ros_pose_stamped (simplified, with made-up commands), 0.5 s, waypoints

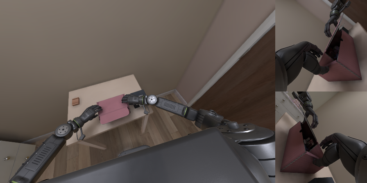R 459 -26 878, 37 48 -80, 23 79 57, 45, tips 13 11 104, 17 68 105, 4 68 106, -11 68 102, -23 70 92. L 434 174 880, 47 -36 -81, -41 71 -56, 41, tips 13 -14 104, 17 -67 105, 4 -68 105, -10 -68 102, -23 -70 92. Base. Head -15 54. Camera 120 -19 1472, 57 -15 -81, -26 -97 0
right_pose: {position: {x: 0.4585, y: -0.0256, z: 0.8776}, orientation: {x: 0.166, y: 0.934, z: 0.281, w: 0.148}}
right_gripper: {position: 0.0446}
right_thumb: {thumb_x: 0.0129, thumb_y: 0.0110, thumb_z: 0.1045}
right_index: {index_x: 0.0173, index_y: 0.0685, index_z: 0.1054}
right_middle: {middle_x: 0.0038, middle_y: 0.0679, middle_z: 0.1055}
right_ring: {ring_x: -0.0105, ring_y: 0.0681, ring_z: 0.1025}
right_little: {little_x: -0.0230, little_y: 0.0695, little_z: 0.0915}
left_pose: {position: {x: 0.4337, y: 0.1736, z: 0.8800}, orientation: {x: -0.279, y: 0.908, z: -0.255, w: 0.179}}
left_gripper: {position: 0.0410}
left_thumb: {thumb_x: 0.0130, thumb_y: -0.0136, thumb_z: 0.1043}
left_index: {index_x: 0.0174, index_y: -0.0667, index_z: 0.1050}
left_middle: {middle_x: 0.0036, middle_y: -0.0677, middle_z: 0.1052}
left_ring: {ring_x: -0.0102, ring_y: -0.0681, ring_z: 0.1024}
left_little: {little_x: -0.0230, little_y: -0.0700, little_z: 0.0920}
base: {forward: 0.0000, left: 0.0000, turn_left: 0.000}
head: {pan: -0.263, tilt: 0.942}

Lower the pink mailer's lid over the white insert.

right_pose: {position: {x: 0.4693, y: -0.0496, z: 0.8985}, orientation: {x: 0.166, y: 0.934, z: 0.280, w: 0.147}}
right_gripper: {position: 0.0751}
right_thumb: {thumb_x: 0.0129, thumb_y: -0.0034, thumb_z: 0.1045}
right_index: {index_x: 0.0184, index_y: 0.0862, index_z: 0.1047}
right_middle: {middle_x: 0.0038, middle_y: 0.0815, middle_z: 0.1055}
right_ring: {ring_x: -0.0105, ring_y: 0.0826, ring_z: 0.1025}
right_little: {little_x: -0.0232, little_y: 0.0820, little_z: 0.0892}
left_pose: {position: {x: 0.4410, y: 0.1959, z: 0.8978}, orientation: {x: -0.278, y: 0.906, z: -0.262, w: 0.179}}
left_gripper: {position: 0.0722}
left_thumb: {thumb_x: 0.0129, thumb_y: 0.0024, thumb_z: 0.1048}
left_index: {index_x: 0.0174, index_y: -0.0840, index_z: 0.1053}
left_middle: {middle_x: 0.0036, middle_y: -0.0810, middle_z: 0.1053}
left_ring: {ring_x: -0.0102, ring_y: -0.0802, ring_z: 0.1024}
left_little: {little_x: -0.0231, little_y: -0.0816, little_z: 0.0889}
base: {forward: -0.0002, left: 0.0000, turn_left: -0.001}
